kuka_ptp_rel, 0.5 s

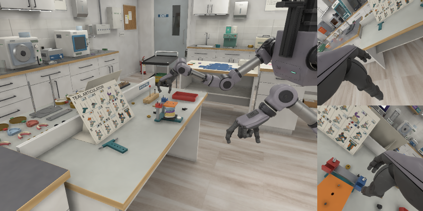R joints 44 7 69 -9 -78 22, 690 -371 188, 2 0 -100, 90 -44 1, 51, tips 15 14 124, 23 80 126, 5 80 125, -11 40 66, -27 38 60. L joints 7 40 129 40 -89 16, 470 360 214, 0 0 -100, -98 17 0, 96, tips 15 10 124, 26 -103 125, 5 -104 125, -11 -40 66, -27 -37 59. Torso joints 733. Base. Camera 875 1053 650, -9 -92 -37, -100 10 0

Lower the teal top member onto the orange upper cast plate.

R: PTP_REL {A1 0.82, A2 0.04, A3 0.57, A4 0.06, A5 -1.33, A6 -0.31}
R: GRIP(51.4)
L: PTP_REL {A1 0.12, A2 -0.09, A3 -0.07, A4 -0.03, A5 -0.06, A6 -0.08}
SET_base({forward 0.9, left 0.2, turn_left 0.04})
